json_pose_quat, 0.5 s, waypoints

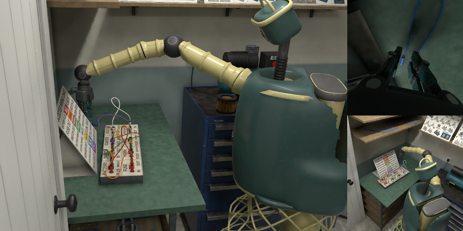R 979 -260 70, 0 1 -100, -19 -98 -1, 26. Base. Camera 211 1372 813, 16 -91 -38, -98 -19 4
{"arm": {"position": [0.979, -0.260, 0.070], "rotation": [0.003, -0.995, 0.096, 0.002], "gripper": 0.026}, "base": [0.000, 0.000, 0.000]}

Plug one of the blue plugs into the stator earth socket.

{"arm": {"position": [0.973, -0.257, 0.066], "rotation": [0.004, -0.997, 0.080, 0.002]}}
